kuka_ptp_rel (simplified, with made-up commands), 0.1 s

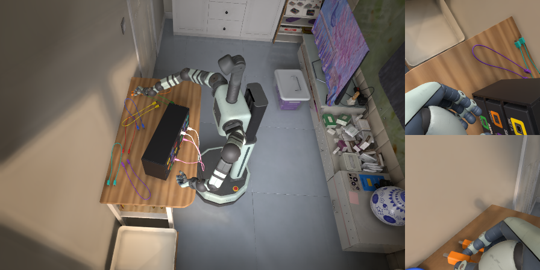R joints 54 53 104 59 11 45 -8, 636 -532 27, 75 -1 -66, -2 -100 0, 1, tips 13 29 105, 14 50 106, 5 37 57, -8 34 51. L joints 155 37 -41 120 -43 -22 52, 417 305 219, 28 -94 -19, -43 -30 86, 24, tips 12 -21 104, 18 -58 106, 3 -57 105, -10 -58 102. Torso joints 713. Base. Camera 506 970 1658, -16 -53 -83, -98 21 5

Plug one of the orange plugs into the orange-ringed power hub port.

R: PTP_REL {A1 0.56, A2 0.87, A3 0.50, A4 1.42, A5 1.31, A6 0.64, A7 0.28}
R: GRIP(0.0)
R: SET_index({index_x 0.3, index_y 0.3, index_z -0.9})
R: SET_middle({middle_x 0.0, middle_y 0.1, middle_z -1.1})
R: SET_ring({ring_x 0.0, ring_y 1.0, ring_z -1.0})
L: GRIP(23.5)
